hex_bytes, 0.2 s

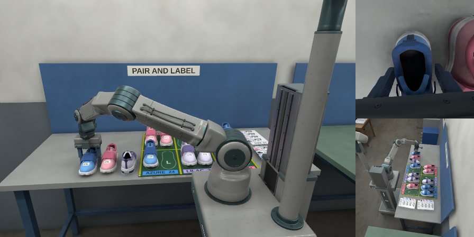R -412 551 940, -1 100 0, 100 1 9, 70. Base. Camera 585, 0 34 94, 100 -1 0

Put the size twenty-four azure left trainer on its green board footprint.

7FF804823800800800A83800800800
